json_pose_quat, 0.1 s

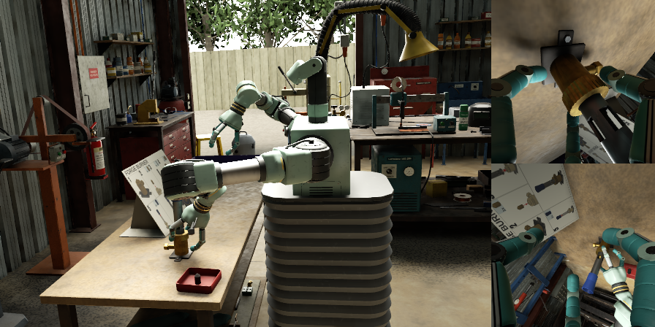R 416 -251 326, 51 18 -84, -63 75 -22, 80, tips 0 -48 147, 41 24 146, -42 24 146. L 483 54 65, 52 -24 -82, 73 62 28, 73, tips 0 45 146, 38 -22 146, -39 -23 146. Base. Camera 22 1475 653, 16 -96 -22, -99 -15 -5
{"right": {"position": [0.416, -0.251, 0.326], "rotation": [0.282, -0.355, 0.891, -0.013], "gripper": 0.080, "thumb": [0.000, -0.048, 0.147], "index": [0.041, 0.024, 0.146], "middle": [-0.042, 0.024, 0.146]}, "left": {"position": [0.483, 0.054, 0.065], "rotation": [0.298, 0.434, 0.850, 0.010], "gripper": 0.073, "thumb": [0.000, 0.045, 0.146], "index": [0.038, -0.022, 0.146], "middle": [-0.039, -0.023, 0.146]}, "base": [0.000, 0.000, 0.000]}

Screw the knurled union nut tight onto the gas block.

{"right": {"position": [0.416, -0.253, 0.326], "index": [0.041, 0.024, 0.147]}, "left": {"position": [0.483, 0.050, 0.066], "rotation": [0.294, 0.310, 0.902, 0.057]}}
